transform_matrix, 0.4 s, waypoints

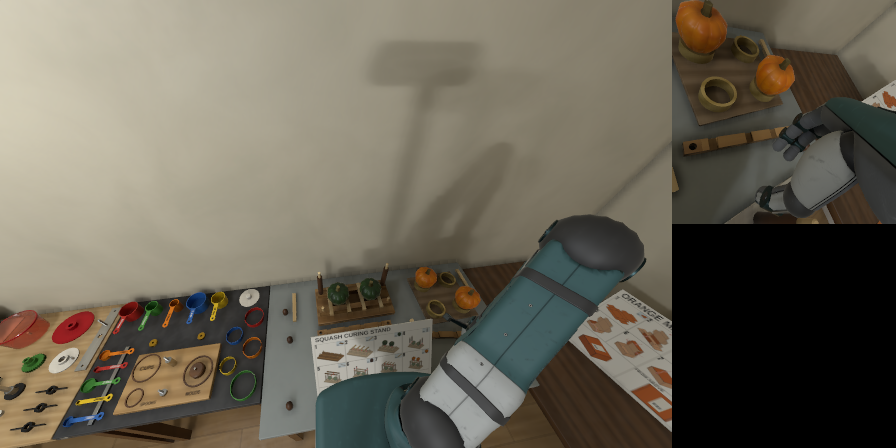R 290 -299 215, -7 11 -99, 56 -82 -13, 41, tips 15 19 124, 24 75 126, 6 75 126. Base. Camera 23 166 1033, 73 -6 -68, -8 -100 0
matrix: 0.823 0.563 -0.071 0.290 0.567 -0.816 0.114 -0.299 0.006 -0.134 -0.991 0.215; gripper: 0.041; thumb: 0.015 0.019 0.124; index: 0.024 0.075 0.126; middle: 0.006 0.075 0.126
base: 0.000 0.000 0.000

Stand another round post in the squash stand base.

matrix: 0.937 0.346 -0.046 0.207 0.349 -0.928 0.130 -0.349 0.002 -0.138 -0.990 0.190; gripper: 0.042
